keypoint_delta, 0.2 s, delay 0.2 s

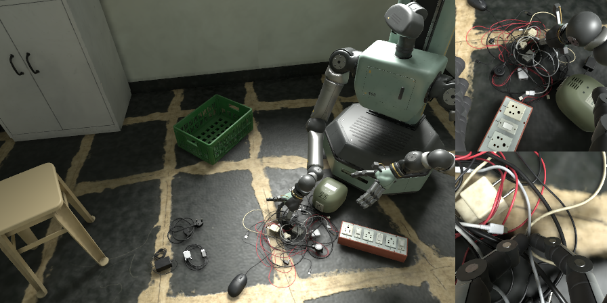R 122 1386 961, -54 82 -18, -35 -3 94, 0, tips 0 -12 146, 23 102 130, 0 5 148, -23 102 130. L 430 1098 877, -77 64 3, 5 1 100, 126, tips 0 76 145, 23 -74 147, 0 -74 147, -23 -74 147. Camera 1405, -7 69 72, 100 9 0

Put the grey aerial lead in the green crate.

R491474506499501504499500504t500510497i500490509m500488495r500490509 L500500500500500500500500500
